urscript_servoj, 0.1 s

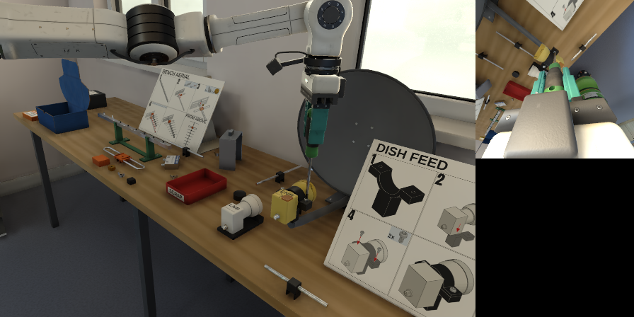R joints 28 84 58 33 -59 -102 -7, 796 -493 295, 0 0 -100, -76 -65 0, 33. Torso joints 390. Base. Camera 169 -772 526, 74 55 -39, 61 -79 2
servoj([0.4934, 1.4674, 1.0114, 0.5740, -1.0338, -1.7734, -0.1136])
rq_move(167)
set_torso([0.390])
set_base([0.000, 0.000, 0.0000])

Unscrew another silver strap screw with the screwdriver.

servoj([0.4962, 1.4499, 0.9589, 0.5788, -0.9884, -1.7853, -0.6451])
rq_move(255)
set_base([0.000, 0.000, -0.0001])
